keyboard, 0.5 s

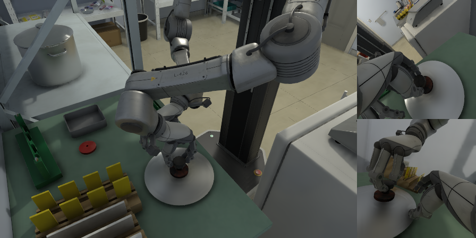R -60 589 531, -16 81 -56, -73 -48 -49, 60, tips 12 13 134, 25 90 136, 6 89 135, -11 90 131. L 2 566 466, 0 100 -1, -88 0 -48, 33, tips 14 -21 134, 26 -70 135, 7 -70 135, -11 -43 71. Base. Camera 1476, 0 66 75, 100 0 0

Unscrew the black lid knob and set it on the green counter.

R> z9 L> a2 f1 w1 q50 x19 thumb 1 -21 -5 index -1 9 -3 middle -1 10 -5 ring 0 1 -5
